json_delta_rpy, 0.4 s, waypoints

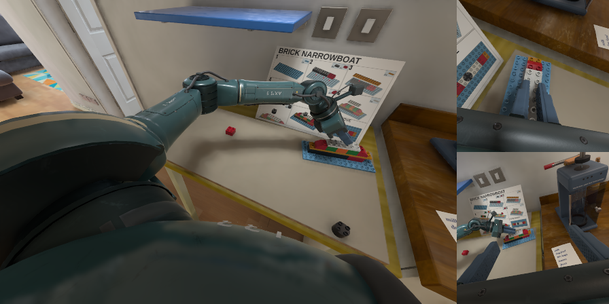R 346 -274 388, 87 33 -38, 34 -94 -5, 110. L 616 6 94, 33 -69 -64, -90 -43 0, 12. Base. Head 41 47. Camera 90 53 423, 51 45 -73, 66 -75 0

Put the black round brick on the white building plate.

{"right": {"position": {"x": -0.2, "y": 0.1, "z": 0.0}}, "left": {"position": {"x": -54.4, "y": -18.4, "z": 28.2}, "rotation": {"roll": 0.1, "pitch": 0.1, "yaw": -4.6}, "grip": 0.42}, "base": {"forward": -0.2, "left": 0.2, "turn_left": 0.0}, "head": {"pan": -0.1, "tilt": 0.0}}
